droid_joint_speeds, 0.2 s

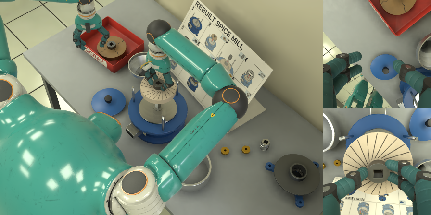R joints 104 35 -72 93 99 -93 -1, 426 10 230, -1 0 -100, 15 99 0, 26, tips 0 -22 145, 12 20 146, -12 22 147. L joints 113 82 -106 107 -73 74 -8, 441 318 202, 0 1 -100, 66 -76 0, 49, tips 0 34 145, 12 -32 147, -12 -32 146. Torso joints 479. Base. Camera -293 -529 1382, 46 34 -82, 60 -80 1

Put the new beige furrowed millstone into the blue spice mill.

[-0.12, -0.09, -0.10, 0.00, -0.13, 0.13, 0.03, 0.91, 0.000, 0.000, 0.000, 0.000, 0.000, 0.000, 0.000, 0.000, 0.000, -0.01, -0.01, -0.01, -0.01, 0.00, -0.01, -0.01, 0.61, 0.000, 0.000, 0.000, 0.000, 0.000, 0.000, 0.000, 0.000, 0.000, 0.002, 0.000, 0.000, 0.00]
